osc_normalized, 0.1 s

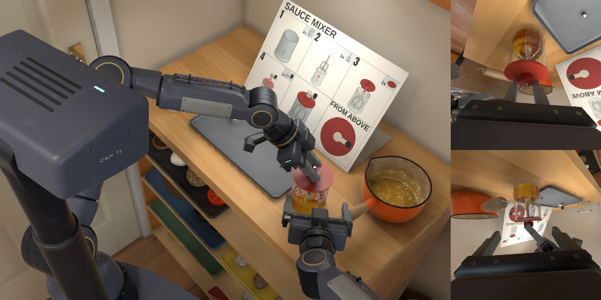R 446 -167 152, 85 36 -38, -39 92 0, 110. L 541 -120 141, 22 -57 -79, 93 36 0, 30. Base. Camera -186 -328 1065, 55 34 -76, 53 -85 0

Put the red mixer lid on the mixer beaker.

[0.000, 0.000, 0.000, 0.000, 0.000, 0.000, -1.00, 0.000, 0.000, 0.000, 0.000, 0.000, 0.000, 0.08, 0.000, 0.000, 0.000]
